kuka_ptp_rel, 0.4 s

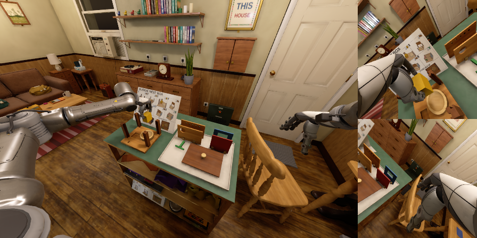R joints 40 83 -16 117 -106 82 -139, 535 -343 345, 0 0 -100, 100 0 0, 104, tips 9 -10 133, 25 112 135, 7 113 135, -11 113 131. L joints 55 69 -56 103 59 -56 37, 723 346 229, 4 3 -100, -97 25 -3, 30, tips 13 -17 134, 16 -77 135, 7 -49 68, -11 -47 60. Torso joints 785. Base. Head 11 37. Camera 141 17 677, 78 16 -61, 20 -98 0

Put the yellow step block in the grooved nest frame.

R: PTP_REL {A1 0.12, A2 -0.06, A3 -0.06, A4 -0.09, A5 0.00, A6 0.08, A7 -0.05}
L: PTP_REL {A1 -2.73, A2 6.00, A3 0.34, A4 -7.36, A5 10.43, A6 7.31, A7 -14.32}
L: GRIP(14.8)
